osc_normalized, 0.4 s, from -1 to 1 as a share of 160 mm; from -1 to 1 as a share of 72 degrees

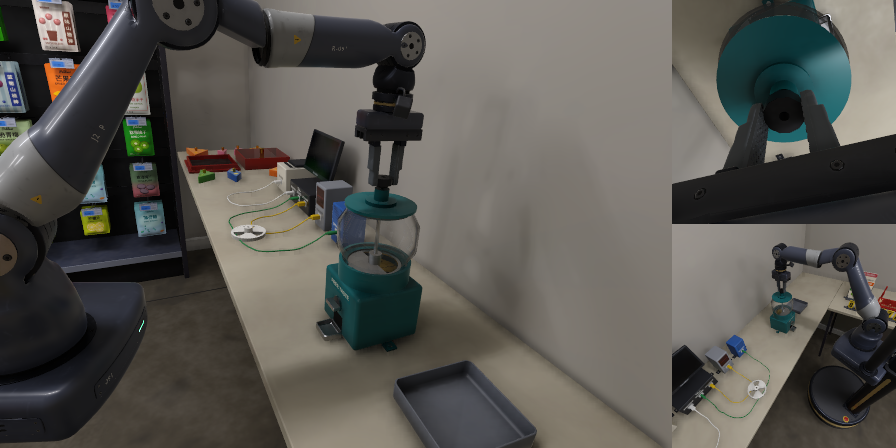R 599 200 326, 0 0 -100, -96 -27 0, 32. Camera 439 -480 518, 10 92 -39, 99 -9 5

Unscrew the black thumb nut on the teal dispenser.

[-0.002, 0.000, 0.001, 0.006, -0.003, 0.664, 0.53]
